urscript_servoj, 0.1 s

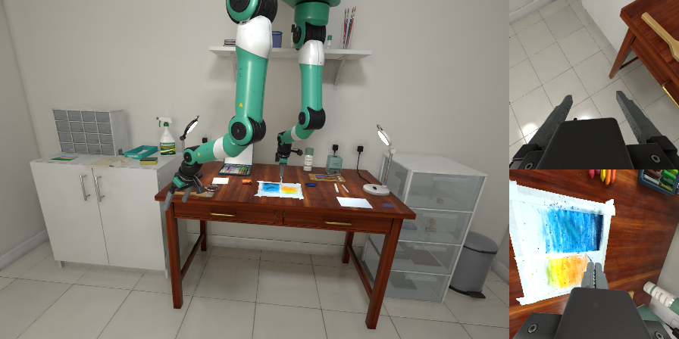R joints 38 -21 90 -15 -45 -56, 153 -378 85, 20 -40 -89, 40 -80 45, 1. L joints 0 -6 75 0 -41 0, 330 200 83, 48 0 -88, 0 -100 0, 80. Torso joints 468. Base. Camera -379 781 517, 49 -81 -31, -85 -53 4
servoj([0.6676, -0.3635, 1.5664, -0.2677, -0.7912, -0.9839]) # right
rq_move(250) # right
servoj([-0.0002, -0.0967, 1.3155, -0.0009, -0.7184, 0.0013]) # left
rq_move(0) # left
set_torso([0.468])
set_base([0.000, 0.000, 0.0000])

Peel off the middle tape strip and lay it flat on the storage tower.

servoj([0.5860, -0.4502, 1.6681, -0.3389, -0.7875, -0.8722]) # right
rq_move(255) # right
servoj([0.0001, -0.0971, 1.3159, 0.0000, -0.7182, 0.0003]) # left
set_base([0.000, 0.000, 0.0001])
